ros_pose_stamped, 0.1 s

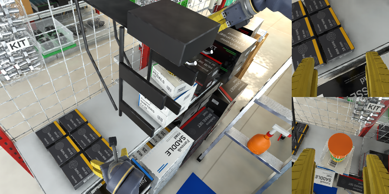R 680 -212 505, 63 24 -74, 36 -93 0, 95. L 571 228 119, 63 -8 -77, -14 -99 -2, 96. Camera 280 334 836, 51 -42 -75, -55 -83 9
right_pose: {position: {x: 0.6802, y: -0.2116, z: 0.5054}, orientation: {x: -0.917, y: -0.171, z: -0.354, w: 0.065}}
right_gripper: {position: 0.0952}
left_pose: {position: {x: 0.5707, y: 0.2278, z: 0.1186}, orientation: {x: 0.938, y: -0.068, z: 0.339, w: 0.016}}
left_gripper: {position: 0.0955}

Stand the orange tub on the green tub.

right_pose: {position: {x: 0.6607, y: -0.2199, z: 0.5302}, orientation: {x: -0.919, y: -0.175, z: -0.346, w: 0.067}}
right_gripper: {position: 0.0949}
left_pose: {position: {x: 0.5707, y: 0.2277, z: 0.1188}, orientation: {x: 0.938, y: -0.067, z: 0.339, w: 0.016}}
left_gripper: {position: 0.0953}
